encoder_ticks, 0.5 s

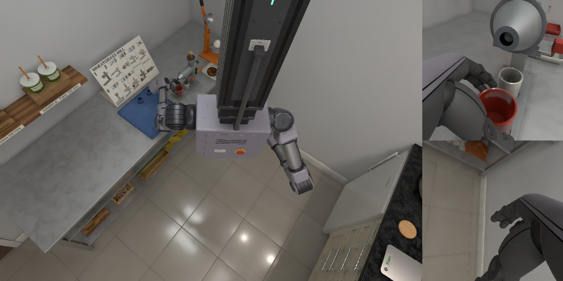R joints -48 26 128 0 -55 0, 201 -386 55, -15 -36 -92, 93 26 -25, 96, tips 15 -12 123, 26 105 124, 5 106 125, -16 106 122, -40 102 103. L joints 21 15 70 53 -56 -1, 599 271 67, 2 -62 -79, -100 -4 1, 72, tips 15 -3 124, 24 -90 126, 5 -90 125, -11 -40 66, -27 -38 60. Torso joints 689. Base. Camera -543 144 1475, 46 -6 -88, -1 -100 7
1502,2343,3505,2045,1422,2048,96,15,-12,123,26,105,124,5,106,125,-16,106,122,-40,102,103,2284,2224,2845,2654,1410,2035,72,15,-3,124,24,-90,126,5,-90,125,-11,-40,66,-27,-38,60,689,0,0,2048

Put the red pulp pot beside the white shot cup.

1502,2343,3505,2046,1422,2048,96,15,-12,123,26,105,124,5,106,125,-16,106,122,-40,102,103,2213,2346,2961,2755,1378,2079,72,15,-3,124,25,-90,126,5,-90,125,-12,-40,65,-27,-38,59,689,0,0,2048
